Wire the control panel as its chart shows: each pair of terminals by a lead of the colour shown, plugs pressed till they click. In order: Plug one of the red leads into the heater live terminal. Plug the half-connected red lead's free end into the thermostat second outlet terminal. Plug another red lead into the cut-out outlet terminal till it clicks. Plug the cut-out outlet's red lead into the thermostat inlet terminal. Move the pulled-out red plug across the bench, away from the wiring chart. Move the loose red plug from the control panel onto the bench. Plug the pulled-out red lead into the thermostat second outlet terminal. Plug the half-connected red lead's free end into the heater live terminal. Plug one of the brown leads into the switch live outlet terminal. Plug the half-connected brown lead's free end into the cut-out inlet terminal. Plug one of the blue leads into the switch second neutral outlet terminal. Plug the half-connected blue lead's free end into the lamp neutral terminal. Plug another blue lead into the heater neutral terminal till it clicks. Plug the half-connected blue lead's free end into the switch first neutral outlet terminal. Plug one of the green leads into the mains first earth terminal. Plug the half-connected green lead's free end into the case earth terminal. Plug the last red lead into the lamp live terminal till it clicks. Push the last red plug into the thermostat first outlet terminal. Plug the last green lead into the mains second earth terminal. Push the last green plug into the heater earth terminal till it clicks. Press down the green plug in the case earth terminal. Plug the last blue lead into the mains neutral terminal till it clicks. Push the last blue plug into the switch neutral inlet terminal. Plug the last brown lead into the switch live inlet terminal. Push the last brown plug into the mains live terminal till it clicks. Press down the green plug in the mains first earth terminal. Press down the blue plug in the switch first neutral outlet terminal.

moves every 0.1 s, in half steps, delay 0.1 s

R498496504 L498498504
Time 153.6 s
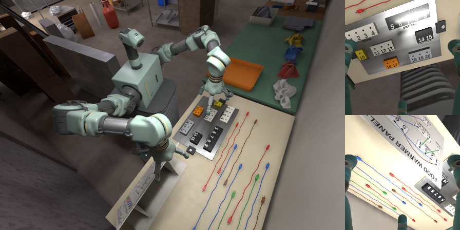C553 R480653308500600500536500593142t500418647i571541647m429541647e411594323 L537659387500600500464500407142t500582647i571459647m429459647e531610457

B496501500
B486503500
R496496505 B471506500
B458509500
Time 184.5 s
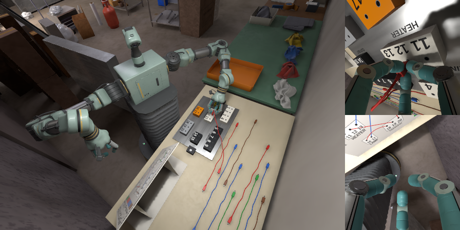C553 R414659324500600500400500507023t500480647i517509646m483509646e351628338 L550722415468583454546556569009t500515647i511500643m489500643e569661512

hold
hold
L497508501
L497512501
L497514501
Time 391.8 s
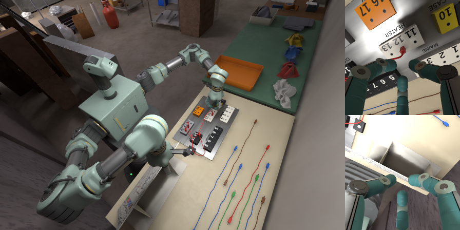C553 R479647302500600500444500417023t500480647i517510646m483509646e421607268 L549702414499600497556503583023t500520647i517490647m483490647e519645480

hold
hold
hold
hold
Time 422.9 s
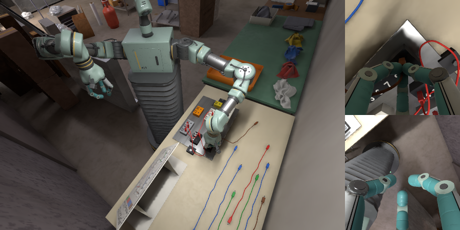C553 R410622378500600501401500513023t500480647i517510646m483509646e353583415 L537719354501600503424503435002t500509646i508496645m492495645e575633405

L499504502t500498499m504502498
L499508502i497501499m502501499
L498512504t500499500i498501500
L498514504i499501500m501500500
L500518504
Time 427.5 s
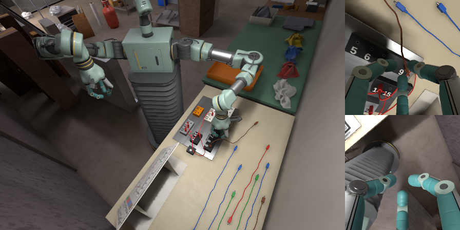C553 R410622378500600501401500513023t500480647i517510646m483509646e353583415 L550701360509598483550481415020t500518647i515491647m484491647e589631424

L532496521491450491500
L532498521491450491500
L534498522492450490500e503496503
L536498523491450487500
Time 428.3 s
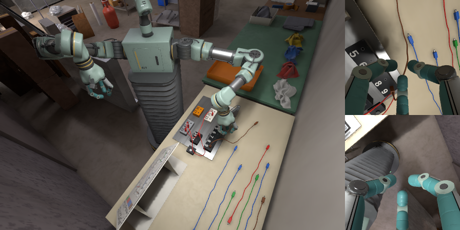C553 R410622378500600501401500513023t500480647i517510646m483509646e353583415 L562700366529594483583467456020t500518647i515491647m484491647e591630428

L549498528494452480500
L551500527496452480500
L553502528496452479500
L557504530497452477500
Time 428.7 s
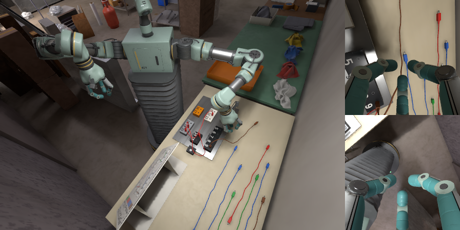C553 R410622378500600501401500513023t500480647i517510646m483509646e353583415 L571701371543590491588456482020t500518647i515491647m484491647e591631429

L558506533498454475500
L561510534500454476500
L563516535501456474500
L567522537503456473500
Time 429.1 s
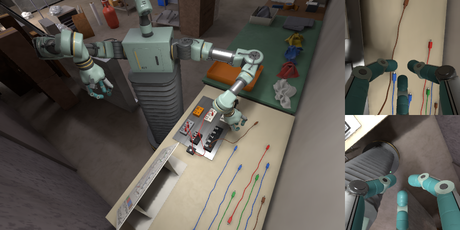C553 R410622378500600501401500513023t500480647i517510646m483509646e353583415 L580702375554584501584446502020t500518647i516491647m484491647e590632428

L567530537507458470500
L569536536507458470500
L569546536509458469500
L569556536510460467500
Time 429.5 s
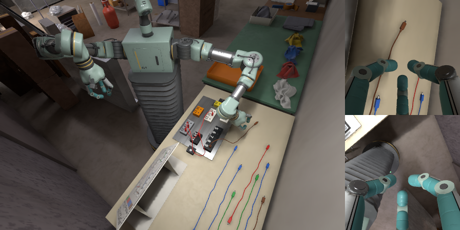C553 R410622378500600500401500513023t500480647i517510646m483509646e353583415 L592707382565574519571433521020t500518647i516491647m484491647e588633424

L568566535512462468500
L566570534515464467500
L560570532515468472500
L555564529515472476500
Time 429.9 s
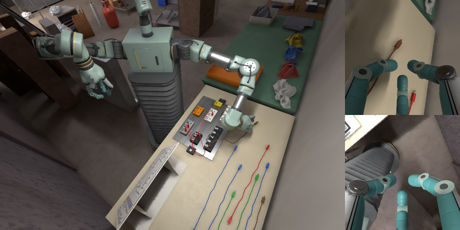C553 R410622378500600500401500513023t500480647i517510646m483509646e353583415 L602716387570562536555421529020t500518647i516491647m484491647e585638418

L544552524510480483500
L533538519508488488500
L520520514
L509508509
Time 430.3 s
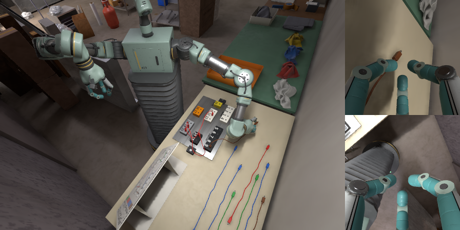C553 R410622378500600501401500513023t500480647i517510646m483509646e353583415 L611726391571550550541413529020t500518647i516491647m484491647e579648412

hold
hold
hold
L512504512498498499500
L525514522497498501500
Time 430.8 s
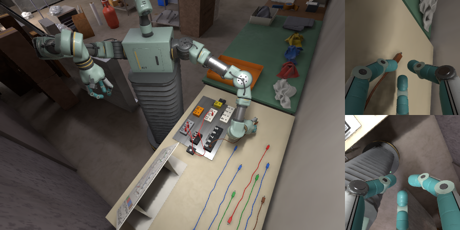C553 R410622378500600501401500513023t500480647i517510646m483509646e353583415 L612727392571550550540413529020t500518647i516491647m484491647e579648412

L540526533
L543534537499498502500
L534536531499498502500
L520532520
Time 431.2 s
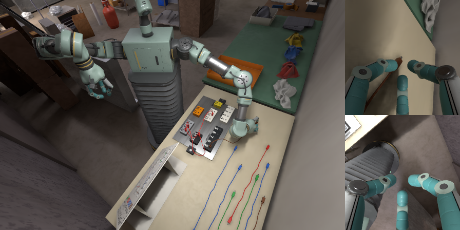C553 R410622378500600501401500513023t500480647i517510646m483509646e353583415 L617731396570550551540414530020t500518647i516491647m484491647e580651416

L507522510
hold
Li500498500
Lm500497501
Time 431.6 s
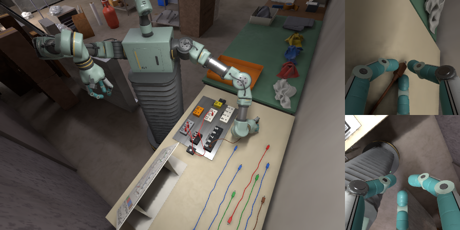C553 R410622378500600501401500513023t500480647i517510646m483509646e353583415 L619735398569551551541414530018t500518647i515494646m484494646e580653416

Li500496500m500496501
L501500503500500500500i501495501m500495501
Lt500498500i485506493m515506493
Li483506491m517506491
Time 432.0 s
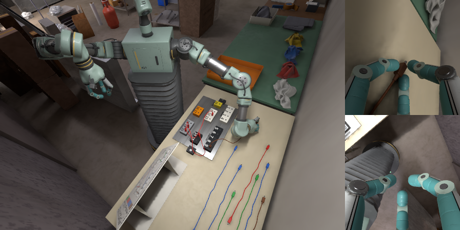C553 R410622378500600501401500513023t500480647i517510646m483509646e353583415 L619735397569551551541414531018t500518647i515494646m485494646e580653416

L498500504i486506493m513506493
Li488502494m512502494
hold
hold
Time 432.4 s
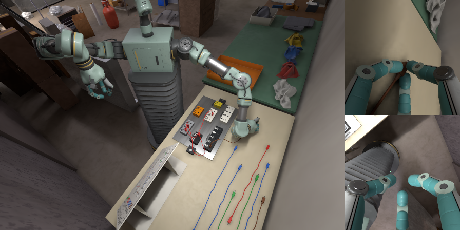C553 R410622378500600501401500513023t500480647i517510646m483509646e353583415 L619735398569551551541414531010t500516647i511498644m488498644e580653416

hold
hold
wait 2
Li483505490m517505490
hold
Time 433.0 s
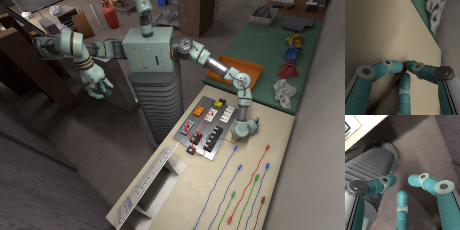C553 R410622378500600501401500513023t500480647i517510646m483509646e353583415 L619735398569551551541414531010t500516647i511499644m488498644e580653416

hold
Li484503491m517503491
Li484502491
hold
hold
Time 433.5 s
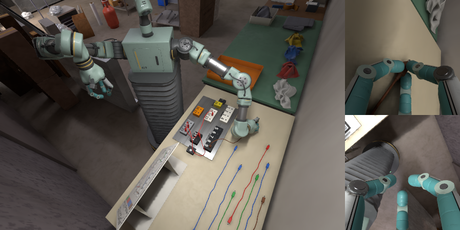C553 R410622378500600501401500513023t500480647i517510646m483509646e353583415 L619735398569551551541414530009t500516647i511501643m488500643e580653416

hold
hold
L499478502499502502500
L496458500496502505500e516464507
L484432497491506511500
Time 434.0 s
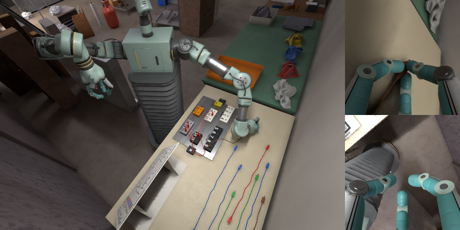C553 R410622378500600501401500513023t500480647i517510646m483509646e353583415 L619733397569552550542414530009t500516647i511501643m488500643e581651417

L467414496485510519500
L449400492481516529500
L438392487478520534500
L429390483478524538500
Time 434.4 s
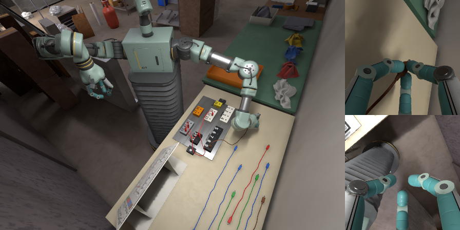C553 R410622378500600501401500513023t500480647i517510646m483509646e353583415 L613720396565565540555424535009t500516647i511501643m488500643e589638426

L423392481478524538500
L417402480480526539500
L417414480482526536500
L437440485489520526500
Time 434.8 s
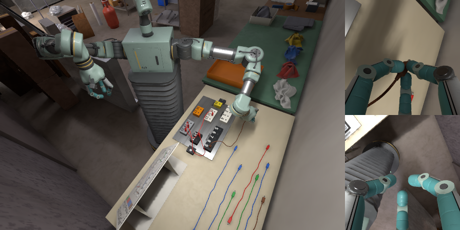C553 R410622378500600501401500513023t500480647i517510646m483509646e353583415 L600705392554581523574442533009t500516647i511501643m488500643e594631439

hold
L486484498498504505500
hold
hold
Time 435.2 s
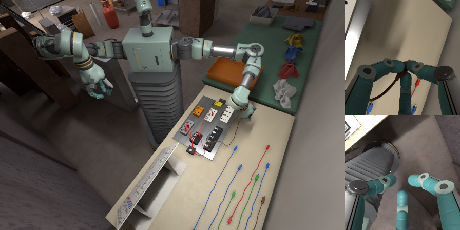C553 R410622378500600501401500513023t500480647i517510646m483509646e353583415 L596701390550585518579447531009t500516647i511501643m488500643e595631441

hold
L466482493497510512500
L435468484491518525500
L408462476489528534500
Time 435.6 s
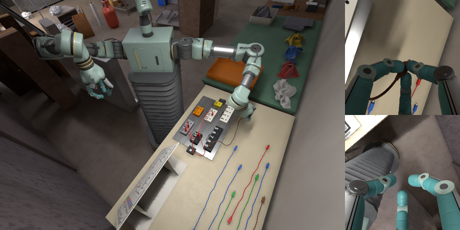C553 R410622378500600501401500513023t500480647i517510646m483509646e353583415 L592700389546587515583451529009t500516647i511501643m488500643e595630442

L400466473490532537500
L398476474492534538500
L400484473494536537500
L402490474494536537500
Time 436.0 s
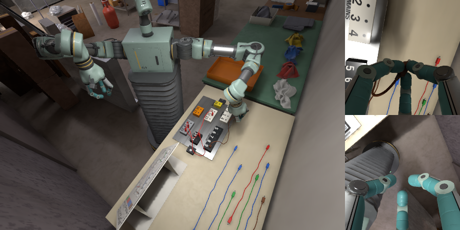C553 R410622378500600501401500513023t500480647i517510646m483509646e353583415 L576696384529596504594470515009t500516647i511501643m488500643e595629442

L404494474497538536500
L409496474498538534500
L412496476500540533500
L416496477503540532500
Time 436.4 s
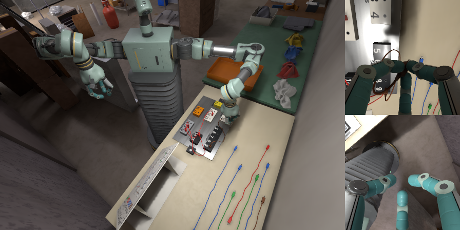C553 R410622378500600501401500513023t500480647i517510646m483509646e353583415 L563696380514599499599486497009t500516647i511501643m488500643e595629439

L418496476503542532500
L423496476504542530500e487496457
L425496477505544528500e482496452
L428496479508544526500e478496446
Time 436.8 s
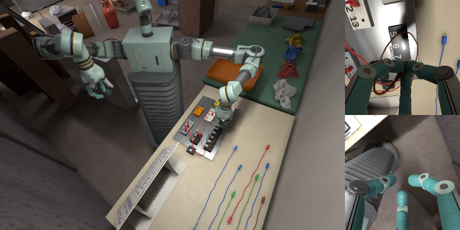C553 R410622378500600501401500513023t500480647i517510646m483509646e353582415 L548696376495600501596505472009t500516647i511501643m488500643e592629433

L432498480509546524500e477498444
L434498481510546522500
L438498481511546520500
L440500482511546518500
